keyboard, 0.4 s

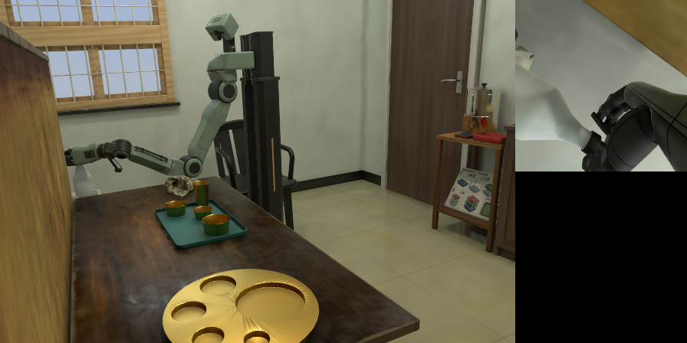R -853 355 1761, -72 8 69, -69 3 -73, 56, tips 21 15 149, 31 93 150, 9 88 149, -14 50 69. Base. Camera 1185, -1 25 97, 100 5 0

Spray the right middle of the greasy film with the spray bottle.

> d77 r23 s49 i1 q5 x15
